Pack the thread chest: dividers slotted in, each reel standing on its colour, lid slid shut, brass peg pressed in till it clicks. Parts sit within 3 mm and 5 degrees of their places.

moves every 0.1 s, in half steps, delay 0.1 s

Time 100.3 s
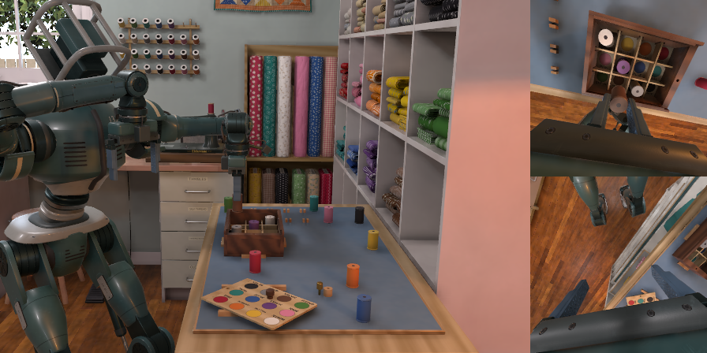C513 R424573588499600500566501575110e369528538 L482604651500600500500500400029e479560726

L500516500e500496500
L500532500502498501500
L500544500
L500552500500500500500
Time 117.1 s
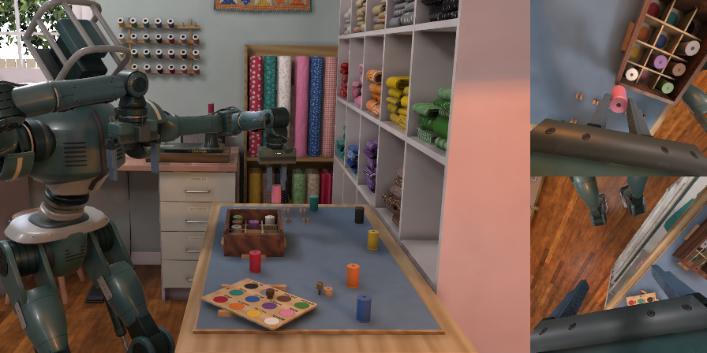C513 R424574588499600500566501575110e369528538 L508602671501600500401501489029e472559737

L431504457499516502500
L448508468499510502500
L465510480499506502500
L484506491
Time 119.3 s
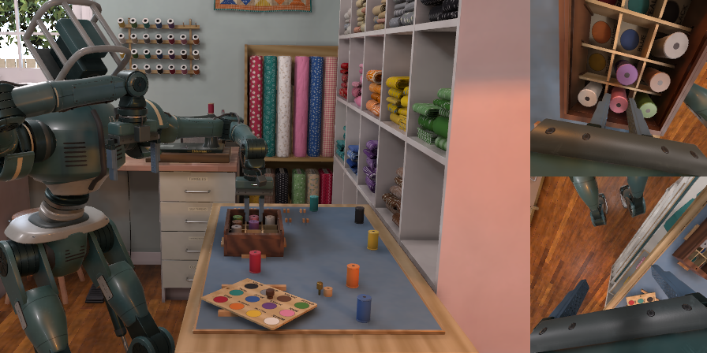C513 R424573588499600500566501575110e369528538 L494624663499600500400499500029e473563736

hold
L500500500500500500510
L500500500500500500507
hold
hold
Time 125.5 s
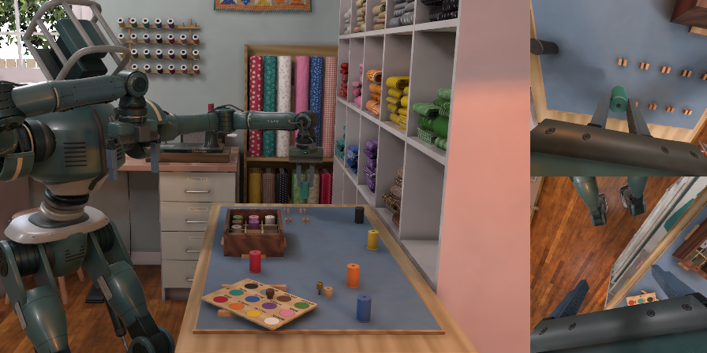C513 R424573588499600500566501575110e369528538 L535608708500600500400500506028e467558742

L456486405
L456488405498498499500
L458490406
L457492407499498502500
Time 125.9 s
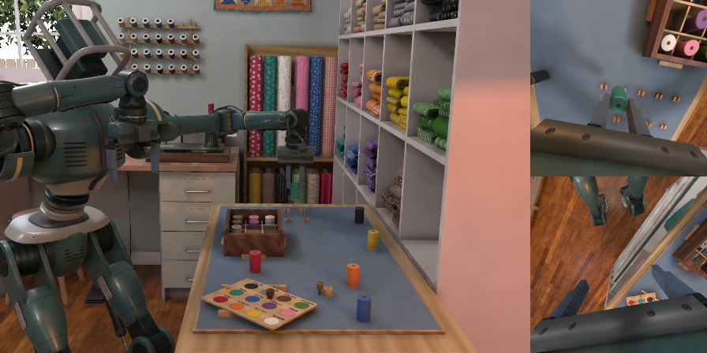C513 R424574588499600500566501575110e369528538 L525605688500600500400500504028e470559740

L457492407499498502500
L456494405e531504461
L456494405500498500500e533498455
L456496407e532506448
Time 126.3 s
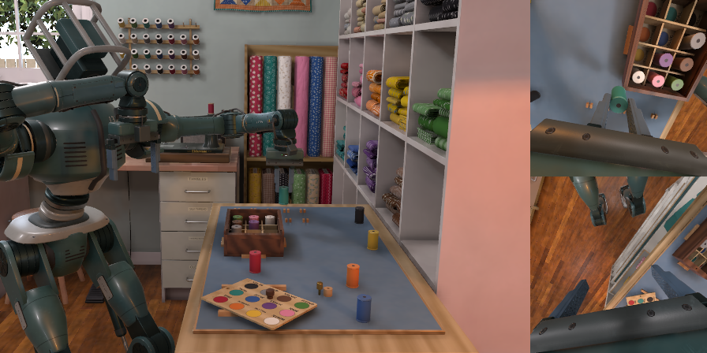C513 R424573588499600500566501575110e369528538 L515603669500600500400500503028e475560732

L456496407500498500500e534508442
L456498407
L456498405500498500500
L456500407
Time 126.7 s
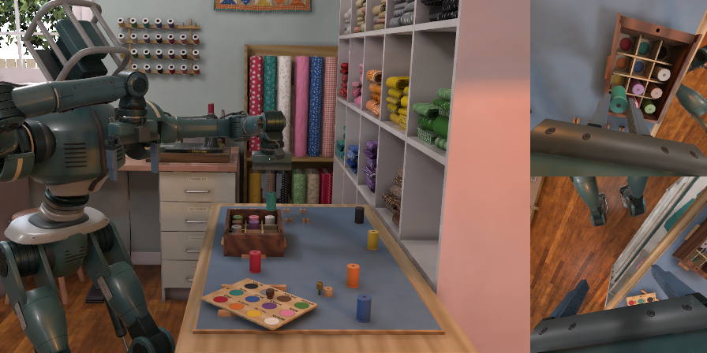C513 R424574588499600500566501575110e369528538 L505602649500600500400500502028e482561720

L461504415
L466506428497498501500
L476506447
L484506465
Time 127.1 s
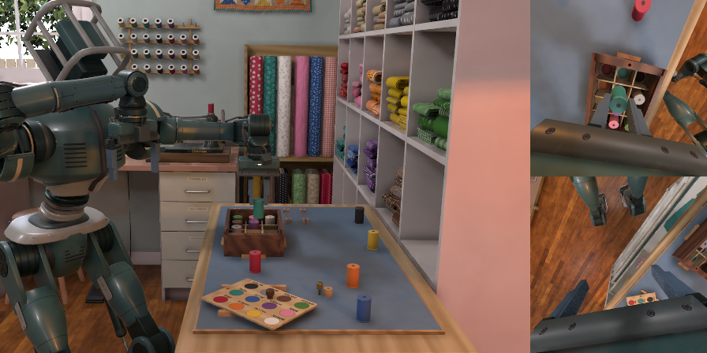C513 R424573588499600500566501575110e369528538 L496603631500600500400500500028e487563705

L491506484500500500500
hold
L500500500
hold
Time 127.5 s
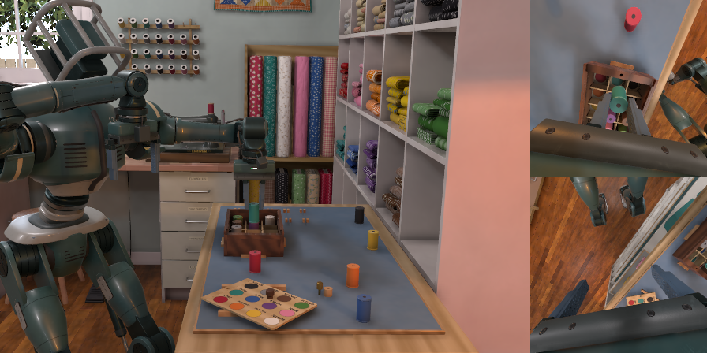C513 R424573588499600500566501575110e369528538 L494604627500600500400500500028e488564701

L500502500
L500514500
L500530500
L500544500
L500554500
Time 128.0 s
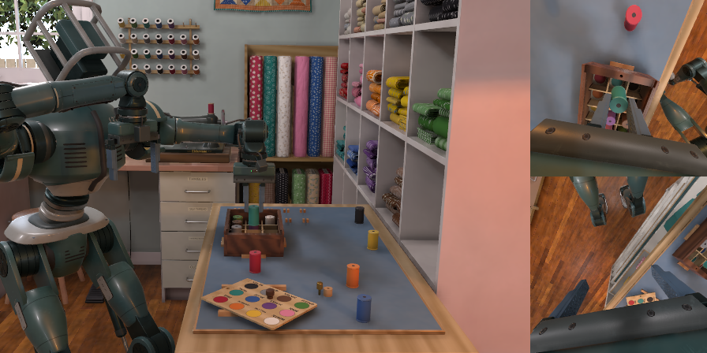C513 R424573588499600500566501575110e369528538 L494607627500600500400500500028e488565701

L499554502
L499550502501500498500
L500542500
L500534500
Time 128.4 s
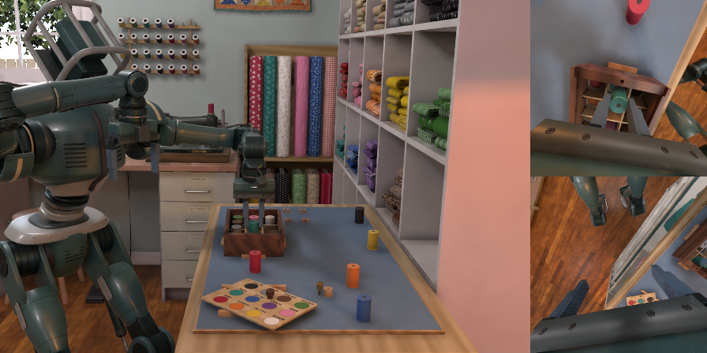C513 R424573588499600500566501575110e369528538 L494618627500600500400500500028e487569702

L500524500
L500516500
L500508500
L500504500
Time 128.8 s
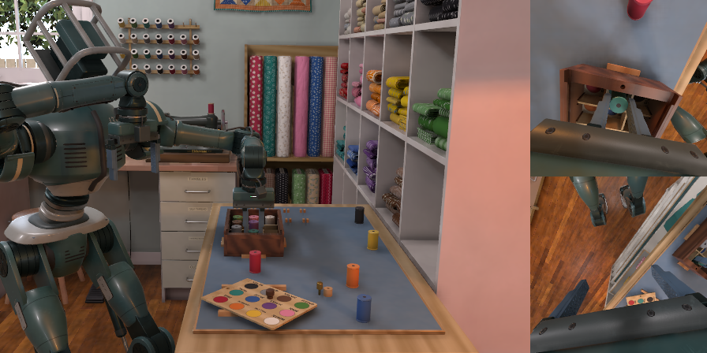C513 R424573588499600500566501575110e369528538 L494623627501600500400501500028e487571702

L500502500
hold
hold
L500502500500500500516
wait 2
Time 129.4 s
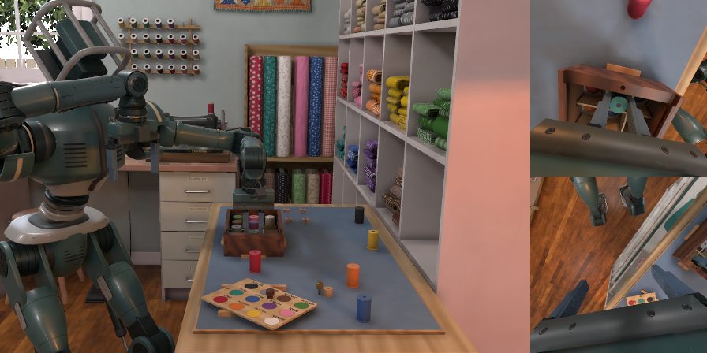C513 R424573588499600500566501575110e369528538 L494624627500600500400500500031e487571702

hold
hold
hold
L500484500
L500470500
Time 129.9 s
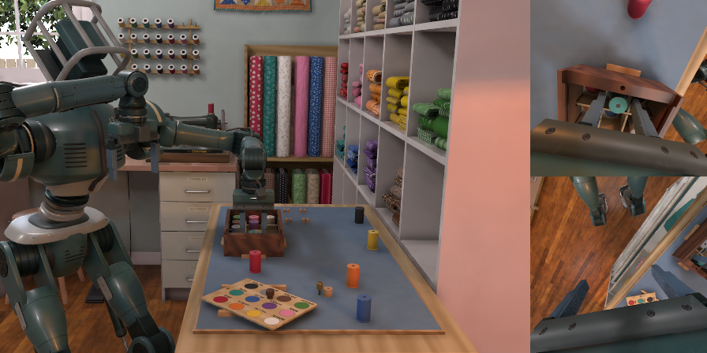C513 R424573588499600500566501575110e369528538 L494624627500600500400500500044e487571702

L498456499
L498452495500498500500
L500458472500490500500
L503470445500480500500
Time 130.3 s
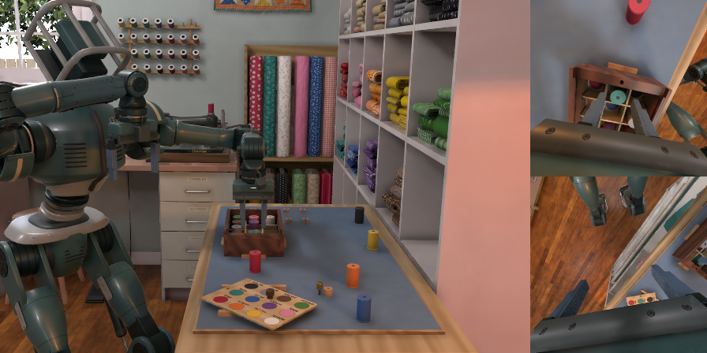C513 R424573588499600500566501575110e369528538 L494616626501600500400501500044e487568702

L504484426500474500500
L503492417500470500500
L502500415500468500500
L503504417500468500500
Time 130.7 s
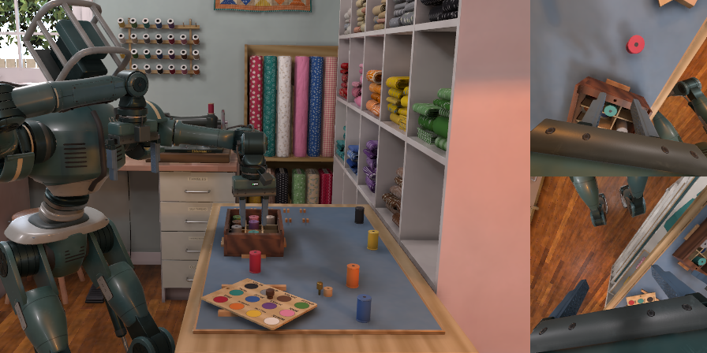C513 R424573588499600500566501575110e369528538 L494611612501600500402501482044e489568687

L505506424500472500500
L503508434498476499500
L502512453498482499500
L501514470500488500500
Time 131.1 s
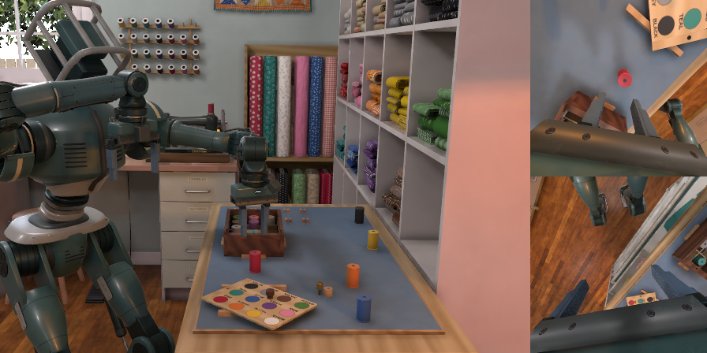C513 R424573588499600500566501575110e369528538 L495612596500600500408500462044e487568671

L502510486500494500500
hold
hold
hold
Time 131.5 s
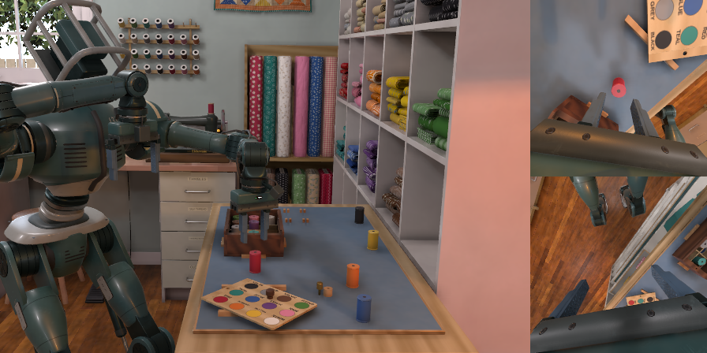C513 R424573588499600500566501575110e369528538 L495614592500600500410500456044e486568666

hold
L500518500
L500534500
L502540501
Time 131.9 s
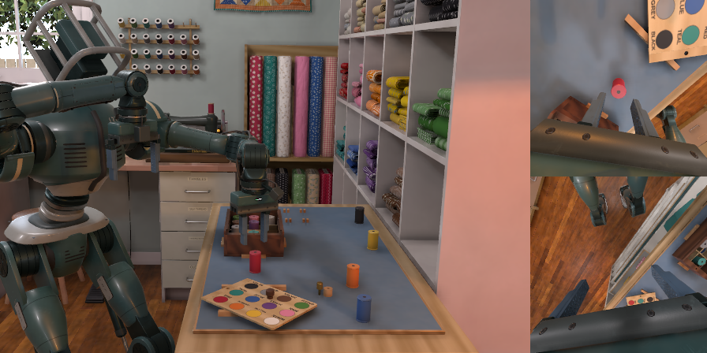C513 R424573588499600500566501575110e369528538 L495617592500600500410500456044e486569667

L501534498
L500528500
L500518500
L500510500
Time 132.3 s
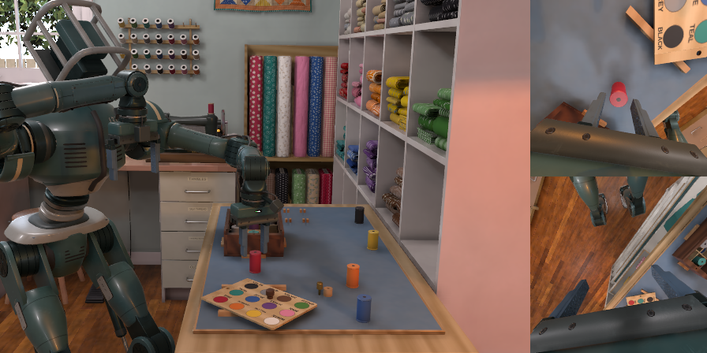C513 R424573588499600500566501575110e369528538 L495624592500600500410500456044e485572667

hold
hold
hold
L500500500500500500460
L500500500500500500460
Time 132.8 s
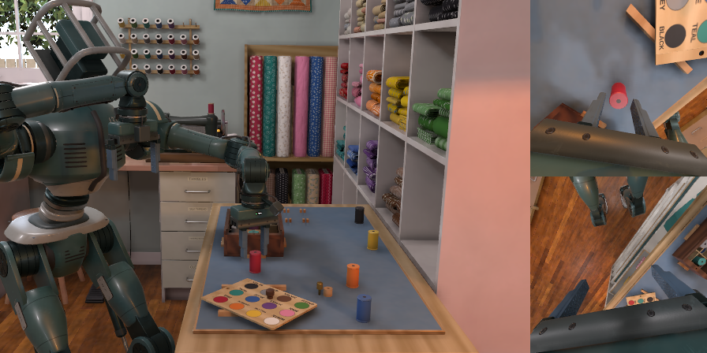C513 R424573588499600500566501575110e369528538 L495624592500600500410500456044e485573667

L500500500500500500460
L500500500500500500467
hold
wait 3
L500478500
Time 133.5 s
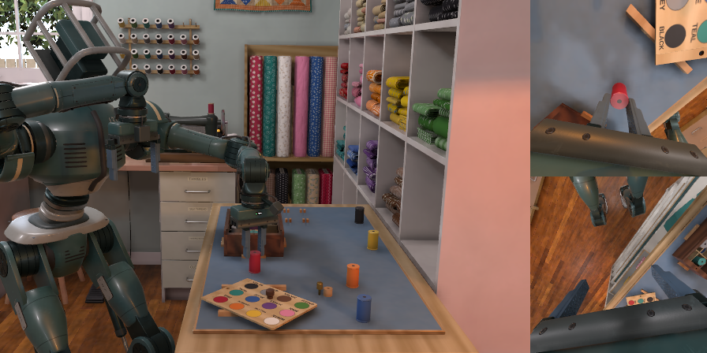C513 R424573588499600500566501575110e369528538 L495624592500600500410500456029e485573667

L501454503
L505432515500496500500
L509424532500492500500
L516428556500484500500
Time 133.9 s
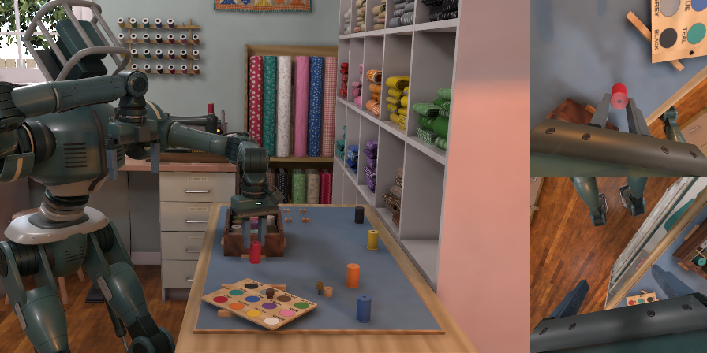C513 R424574588499600500566501575110e369528538 L495616593500600500410500456029e486569668

L522442580500478500500
L526456597499474502500
L527472599501474503500
L526486592502476501500
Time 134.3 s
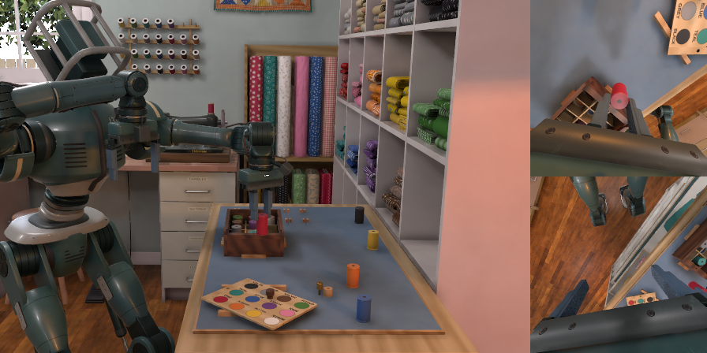C513 R424574588499600500566501575110e369528538 L500603608500600499418500443029e489564682

L523496582502478501500
L517504561500484500500
L510510539500490500500
L506508517
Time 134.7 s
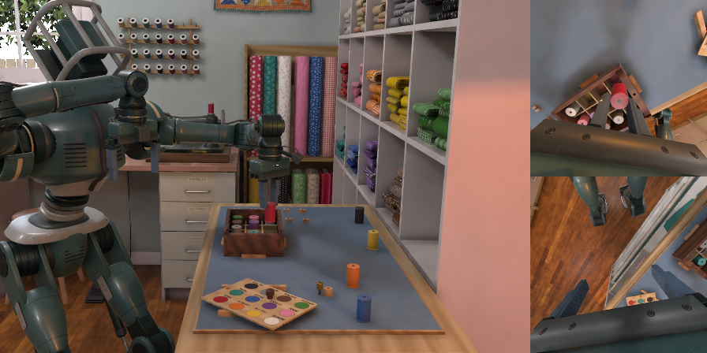C513 R424573588499600500566501575110e369528538 L505602626500600500428500431029e488564698

hold
L500500500
hold
L500502500
L500516500
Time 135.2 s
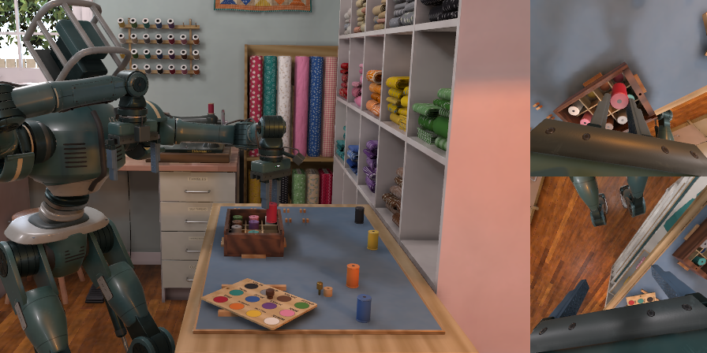C513 R424573588499600500566501575110e369528538 L505603628500600500429500429029e488565700

L500532500502498501500
L500546500
L500552500500500500500
L500554500
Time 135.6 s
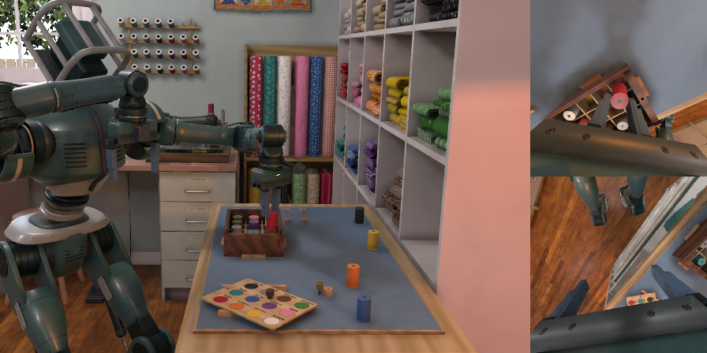C513 R424573588499600500566501575110e369528538 L505610628499600501430500429029e488567700

L500550500e496508509
L500542500e497506507
L502534501
L500526500
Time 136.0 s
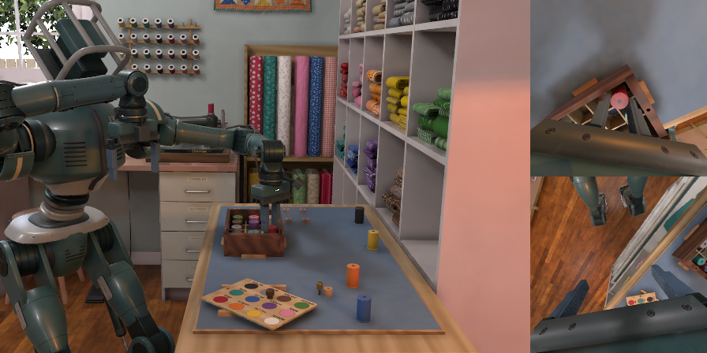C513 R424574588499600500566501575110e369528538 L505620628499600500430500429029e487569701

L501514498
L500508500
L500504500
hold
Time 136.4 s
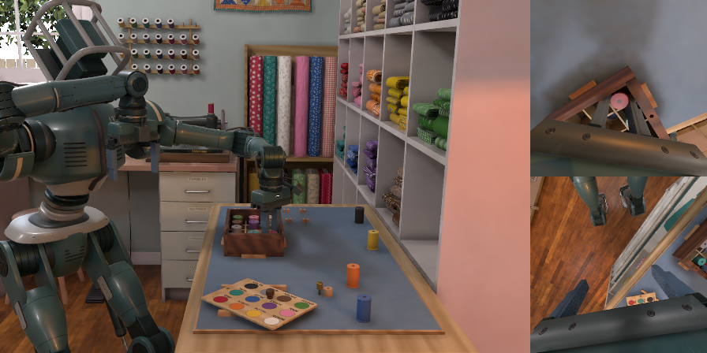C513 R424573588499600500566501575110e369528538 L505623628499600500430500429029e487571701

hold
hold
L500502500500500500510
L500502500500500500504
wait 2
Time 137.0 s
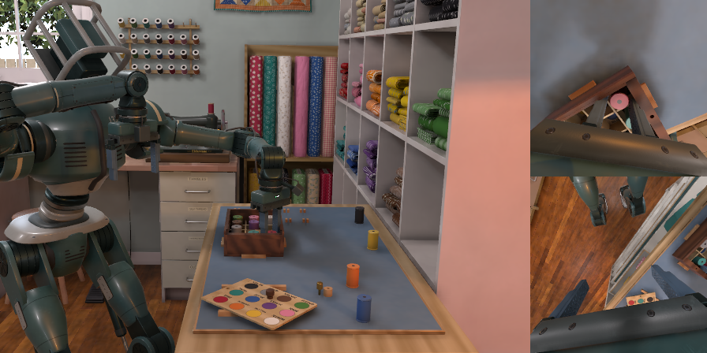C513 R424573588499600500566501575110e369528538 L505623628500600500430500429033e487571701

hold
hold
L500484500
L500468500
L500452500
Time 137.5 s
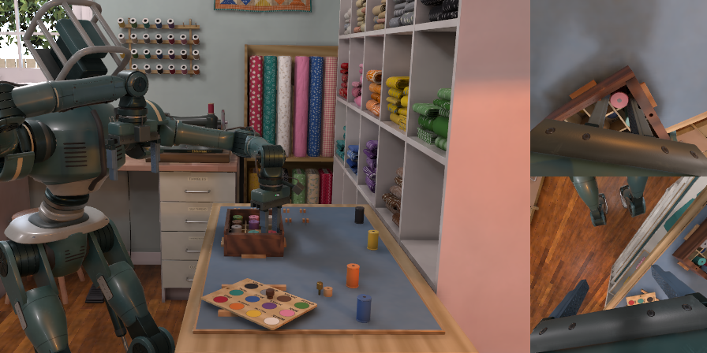C513 R424573588499600500566501575110e369528538 L506621628500600500430500429033e487571701

L504446501
L523450522497498497500
L547460545495496491500
L563474564492496488500
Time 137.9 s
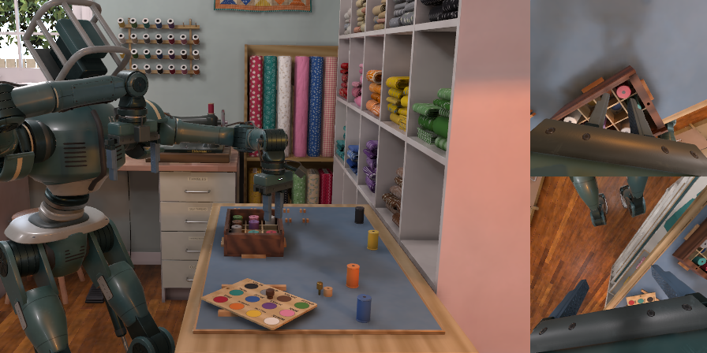C513 R424574588499600500566501575110e369528538 L509611631502600499430500428033e487567702

L572486572492494488500
L577494576492494488500
L577498576491494486500
L577500576491494486500
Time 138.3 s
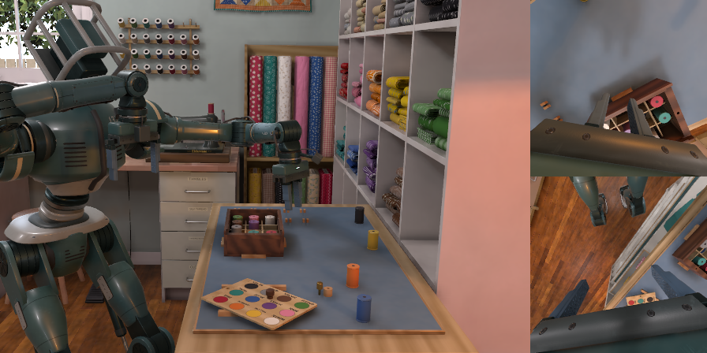C513 R424574588499600500566501575110e369528538 L525608645510599493433501426033e484565714

L577502576491494486500
L579504577490494487500
L576506578490494487500
L576506578491494486500
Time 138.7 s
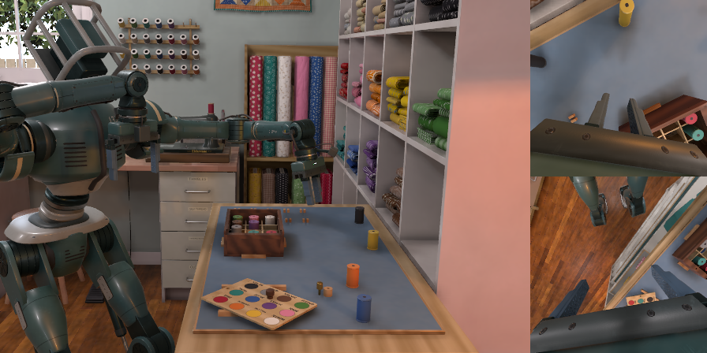C513 R424573588499600500566501575110e369528538 L542609661520597486437502423033e480564724

L575506575491496486500
L575508575490496487500
L575510575490494487500
L575510575488494487500
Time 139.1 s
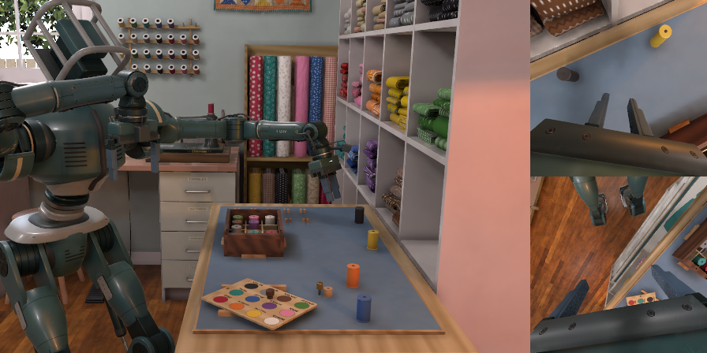C513 R424573588499600500566501575110e369528538 L558610677529593479440501420033e478564729

L574512573488494487500
L568514568492494488500
L559514556494496489500
L542514541494498493500
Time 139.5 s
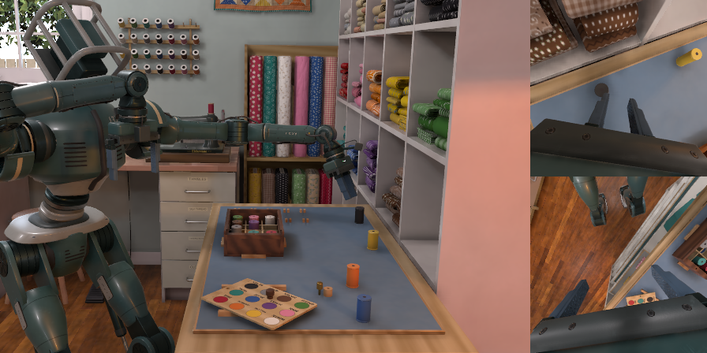C513 R424573588499600500566501575110e369528538 L574613692538589474443500418033e479565726

L526512526495498496500
L514506512
hold
L501500498501500498500
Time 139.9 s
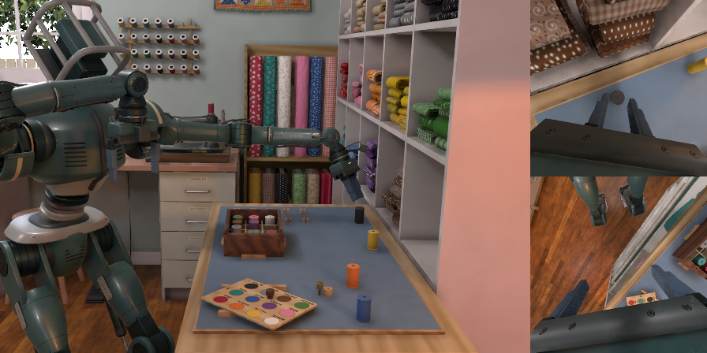C513 R424573588499600500566501575110e369528538 L579615697541587471444499417033e481567721

hold
hold
L499506502500500500511
L500516500
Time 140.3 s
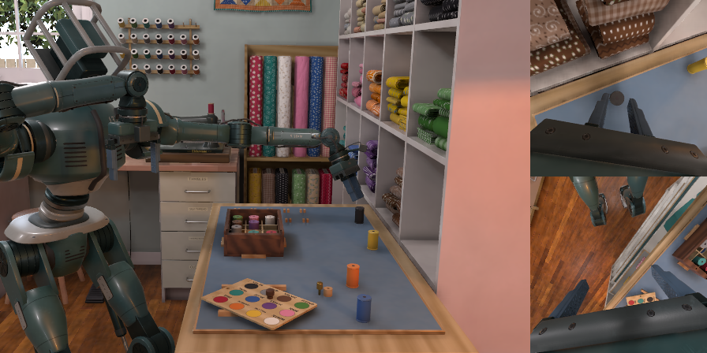C513 R424573588499600500566501575110e369528538 L579615697541586471444500417033e481567722

L502524501
L500530500
L500530500
L500526500
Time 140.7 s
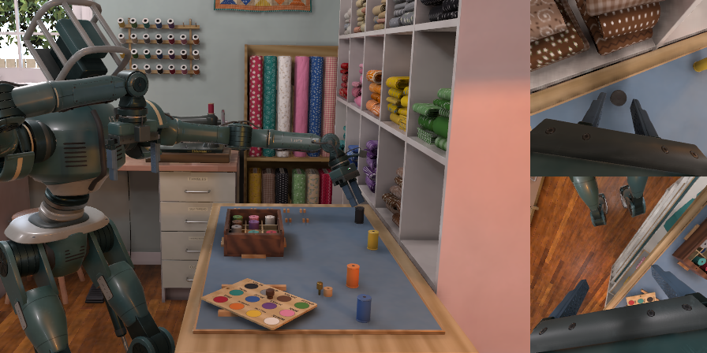C513 R424574588499600500566501575110e369528538 L579620697541586471444500417044e481569721

L501520498
L500514500
L500508500
hold
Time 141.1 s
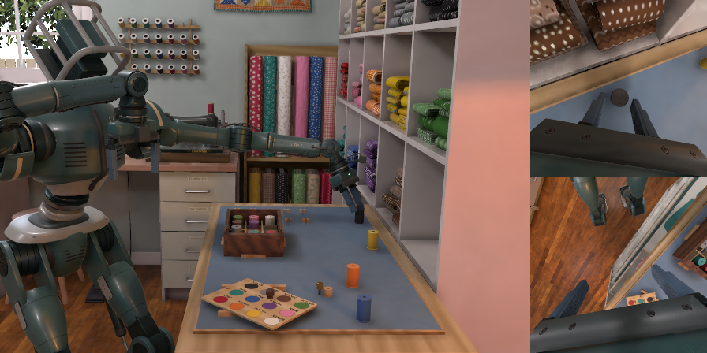C513 R424573588499600500566501575110e369528538 L579625697541586471444499417044e481570720

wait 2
L500500500500500500460
L500500500500500500460
L500500500500500500460
L500500500500500500466
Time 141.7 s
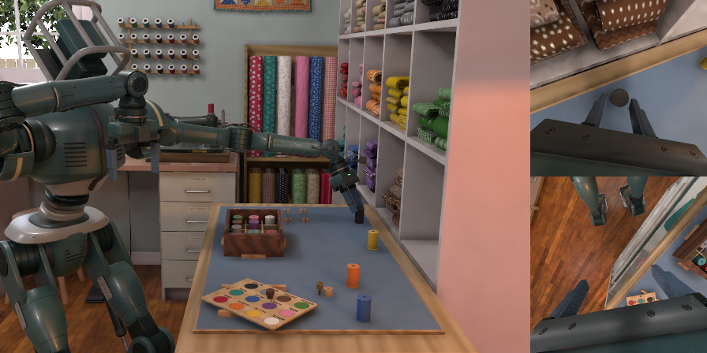C513 R424573588499600500566501575110e369528538 L579625697541586471444499417034e481571720

hold
hold
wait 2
L499478502
L496456499
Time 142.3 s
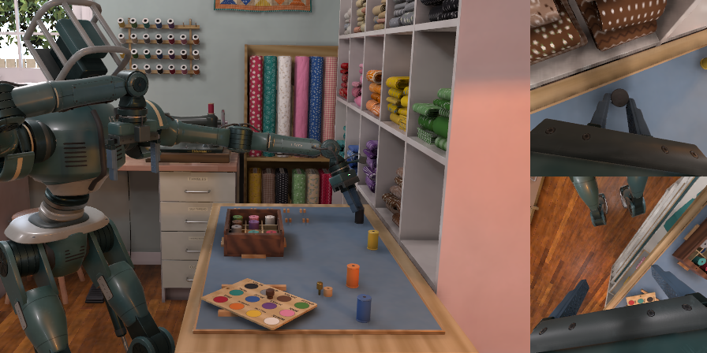C513 R424574588499600500566501575110e369528538 L579624697541586471444499417028e481571720

L479442487504510501500
L460442471507520505500e487470533
L445452459510528506500
L437464449510534506500
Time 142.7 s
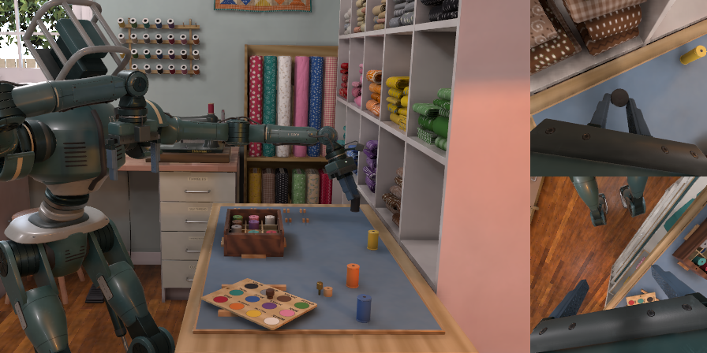C513 R424573588499600500566501575110e369528538 L573612693537588471436501423028e479566725

L431476446510536506500
L431480446509536506500
L431484446508538507500
L431486446506538507500
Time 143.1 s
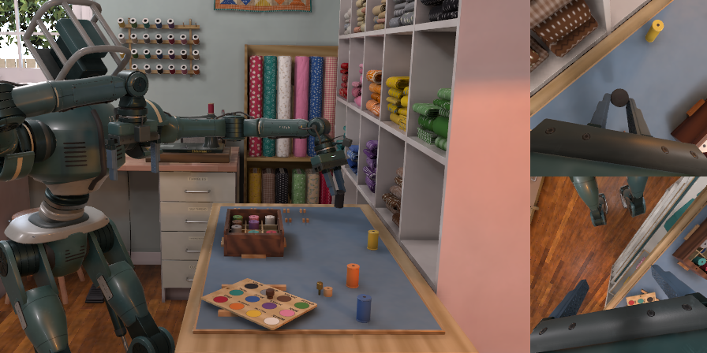C513 R424574588499600500566501575110e369528538 L558607682526592470418504442028e476563731

L431486446504538506500
L431488446504538506500
L431490446504538506500
L431492446502538505500
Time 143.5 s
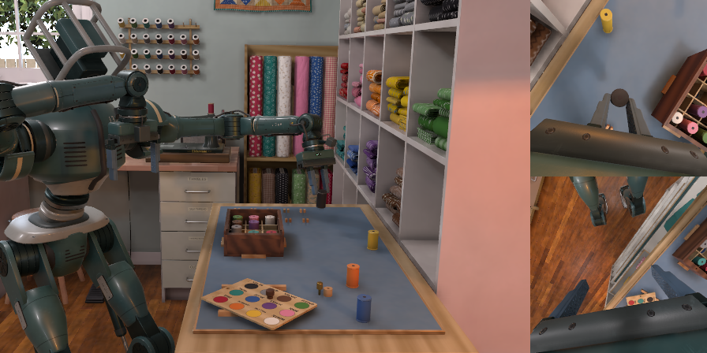C513 R424573588499600500566501575110e369528538 L543605671514594468405503467028e475562733

L433492447500538506500
L431492446500538506500
L431494446500538506500
L431494446498538506500
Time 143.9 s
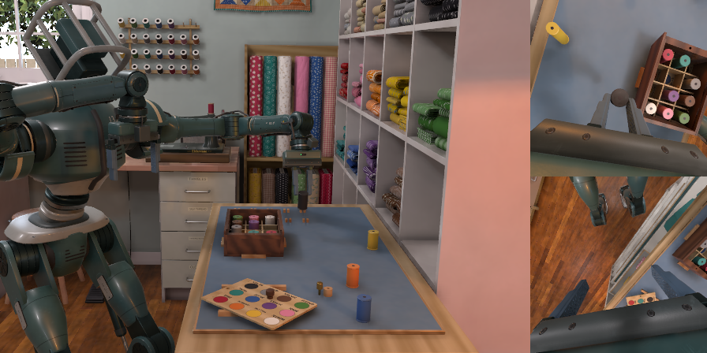C513 R424573588499600500566501575110e369528538 L528603660501594467400499495028e475562732

L433494447496538505500
L431496446494538504500
L431498446494538504500e510500485
L431496446494536504500
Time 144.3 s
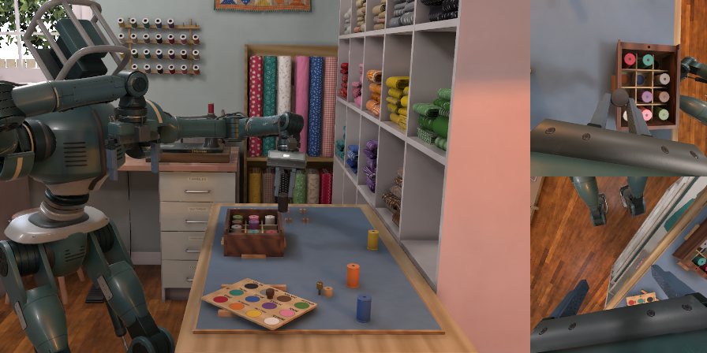C513 R424573588499600500566501575110e369528538 L513602649488593465403497523028e477563730

L431496446492536503500
L431498446490536504500
L433498447488536504500
L433500447488536504500
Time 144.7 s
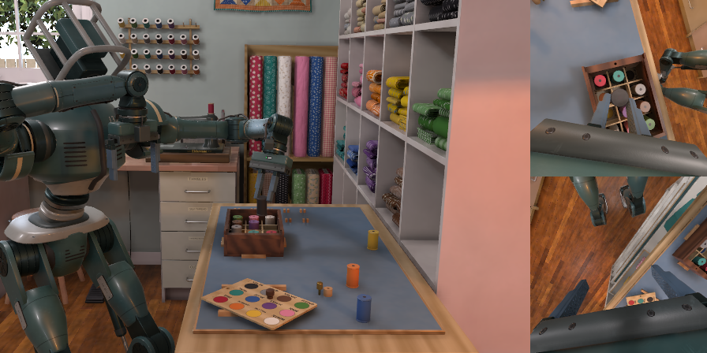C513 R424573588499600500566501575110e369528538 L498601638477591465413496549028e479564726

L437502453490532504500
L445504459490528503500
L460504471491520501500
L473506481493514501500
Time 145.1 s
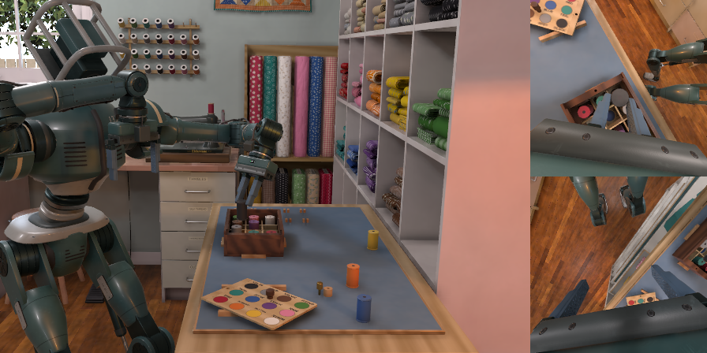C513 R424574588499600500566501575110e369528538 L485602629467587464426499567028e482567721

L487504490
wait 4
L502500501
hold
hold
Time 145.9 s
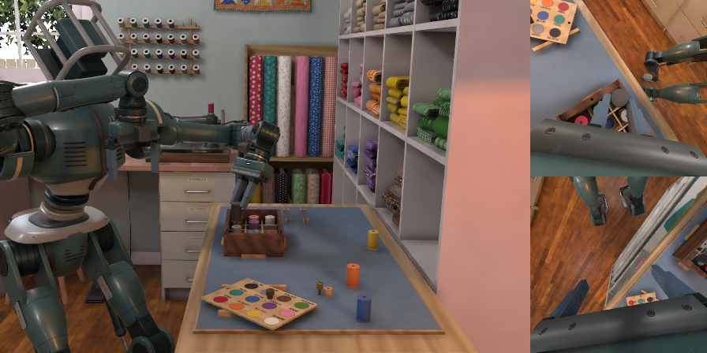C513 R424573588499600500566501575110e369528538 L483602627465586464429500570028e482568719

hold
L501504503507500492500
L501508503514500486500
L500514500
L500522500505500498500
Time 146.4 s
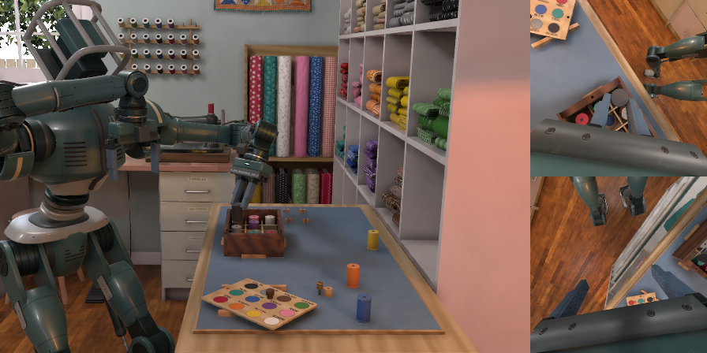C513 R424573588499600500566501575110e369528538 L483603628469590468429500570028e483568718

L502538501
L500550500
L500554500e498504506
L500550500e497504507
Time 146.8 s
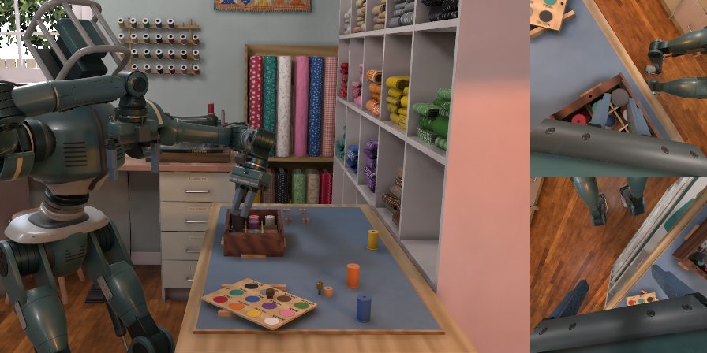C513 R424573588499600500566501575110e369528538 L483611628470591470429499570028e483570717

L500540500e497510503
L499534502
L500524500
L500516500
